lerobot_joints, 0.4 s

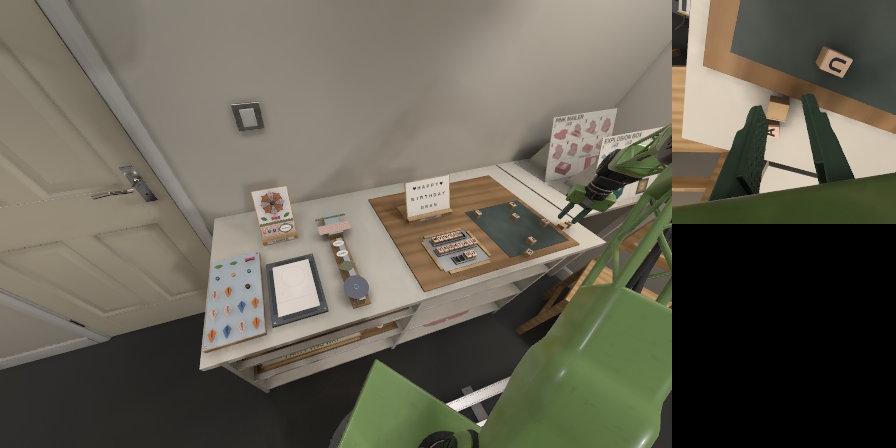R joints 13 53 73 0 55 -7, 1010 -214 55, -1 0 -100, 10 99 0, 33. Torso joints 565. Base. Camera 8 237 687, 59 36 -73, 52 -85 0
{"j1.pos": 12.7, "j2.pos": 52.6, "j3.pos": 73.3, "j4.pos": 0.2, "j5.pos": 54.7, "j6.pos": -6.9, "grip.pos": 32, "t1.pos": 565.3, "forward.pos": 0.0, "left.pos": 0.0, "turn_left.pos": 0.0}

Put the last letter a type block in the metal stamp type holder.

{"j1.pos": 14.0, "j2.pos": 57.5, "j3.pos": 64.2, "j4.pos": 0.0, "j5.pos": 58.2, "j6.pos": 8.4, "grip.pos": 32, "t1.pos": 565.4, "forward.pos": -0.1, "left.pos": 0.1, "turn_left.pos": 0.0}
